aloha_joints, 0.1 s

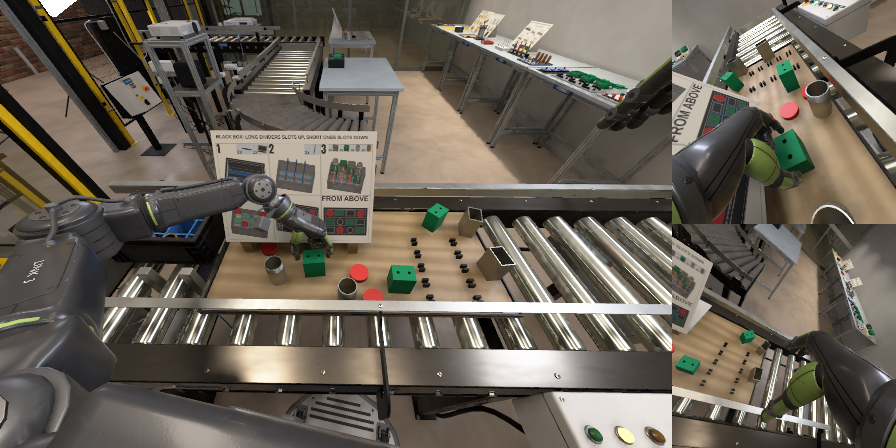R joints 139 64 -91 108 -82 98 -136, 404 -294 436, 0 0 -100, 100 0 0, 96, tips 15 -12 123, 21 106 124, 4 106 125, -13 107 122, -28 104 102. L joints 75 51 -88 98 110 -56 -35, 435 135 61, -20 -6 -98, -26 97 0, 46, tips 15 -5 124, 15 -88 125, 6 -44 74, -10 -40 66, -21 -39 60. Torso joints 463. Base. Head 10 47. Camera 101 13 559, 67 12 -73, 17 -98 0
[1.308, 0.885, -1.528, 1.709, 1.917, -0.971, -0.610, 0.48, 0.015, -0.005, 0.124, 0.015, -0.088, 0.125, 0.006, -0.044, 0.074, -0.010, -0.040, 0.066, -0.021, -0.039, 0.060, 2.417, 1.120, -1.585, 1.879, -1.437, 1.702, -2.373, 1.00, 0.015, -0.012, 0.123, 0.021, 0.106, 0.124, 0.004, 0.106, 0.125, -0.013, 0.107, 0.122, -0.028, 0.104, 0.102, 0.463, 0.000, 0.000, 0.000, 0.175, 0.819]

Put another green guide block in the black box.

[1.308, 0.885, -1.527, 1.710, 1.917, -0.971, -0.610, 0.42, 0.015, -0.009, 0.124, 0.015, -0.084, 0.125, 0.006, -0.044, 0.074, -0.010, -0.040, 0.065, -0.021, -0.039, 0.060, 2.417, 1.120, -1.585, 1.879, -1.437, 1.702, -2.373, 1.00, 0.015, -0.012, 0.123, 0.021, 0.106, 0.124, 0.004, 0.106, 0.125, -0.013, 0.107, 0.122, -0.028, 0.104, 0.102, 0.463, 0.000, 0.000, 0.000, 0.175, 0.819]
